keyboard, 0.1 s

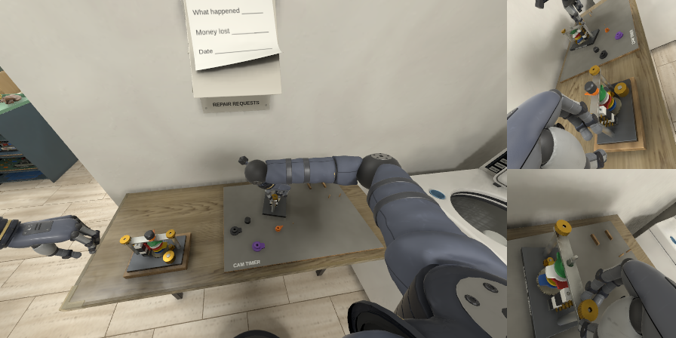R 83 525 447, 0 100 -1, 80 1 60, 21, tips 13 30 124, 25 65 125, 6 67 125, -10 43 56, -22 42 51. L -459 465 205, 6 100 3, -85 7 -53, 18, tips 15 -30 124, 24 -63 126, 6 -63 125, -10 -40 66, -21 -39 60. Base. Camera 1509, 0 65 76, 100 0 0

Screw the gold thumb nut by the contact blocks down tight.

R> a1 q2 z4 index 0 2 0 middle 0 2 0
